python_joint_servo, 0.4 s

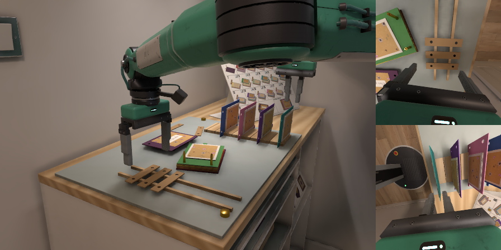R joints 108 19 -104 123 -81 74 5, 399 -7 144, 2 0 -100, 99 10 2, 22. L joints 99 68 -110 95 92 -79 24, 570 477 70, -1 1 -100, 4 100 1, 110. Torso joints 639. Base. Camera 94 936 335, 59 -76 -29, -79 -61 0
right.servo_j([1.880, 0.334, -1.818, 2.151, -1.418, 1.298, 0.090])
right.gripper.move(0.022)
left.servo_j([1.724, 1.195, -1.918, 1.666, 1.602, -1.372, 0.422])
left.gripper.move(0.110)
torso.move(0.639)
base.move(0.000, 0.000, 0.000)

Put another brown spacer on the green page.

left.servo_j([1.702, 1.200, -1.913, 1.612, 1.603, -1.357, 0.498])
